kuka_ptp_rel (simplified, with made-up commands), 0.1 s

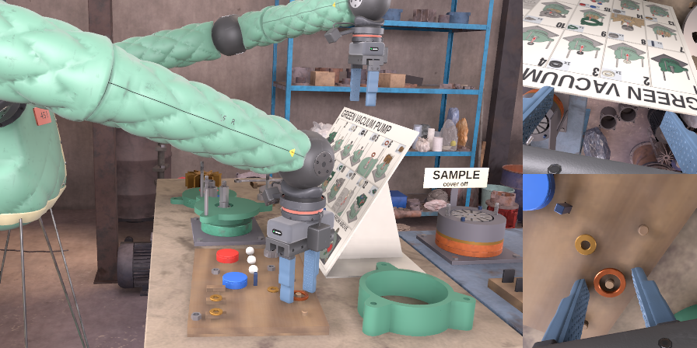R joints -46 109 30 110 97 -69 81, 668 -545 27, 0 0 -100, 77 64 0, 45. L joints 105 7 -90 68 -77 97 -119, 872 -147 298, 0 0 -100, 0 100 0, 110. Torso joints 547. Camera 508 -1324 389, 12 97 -22, 99 -11 3

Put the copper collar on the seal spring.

R: PTP_REL {A1 -0.02, A2 0.00, A3 0.01, A4 -0.05, A5 0.06, A6 0.00, A7 -0.06}
R: GRIP(27.0)
